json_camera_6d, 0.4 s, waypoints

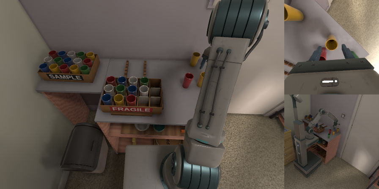R 366 -135 781, 0 58 81, 68 60 -43, 68. Base. Head 0 54. Camera 685, 0 -58 -81
{"arm": {"position": [0.366, -0.135, 0.781], "rotation": [0.735, -0.554, 0.391, 0.678, 0.598, -0.427], "gripper": 0.068}, "base": [0.000, 0.000, 0.000], "head": [0.000, 0.950]}

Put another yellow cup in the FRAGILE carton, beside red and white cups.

{"arm": {"position": [0.365, -0.112, 0.813], "rotation": [0.735, -0.554, 0.391, 0.678, 0.598, -0.428], "gripper": 0.068}, "base": [0.000, 0.000, 0.000], "head": [0.000, 0.950]}
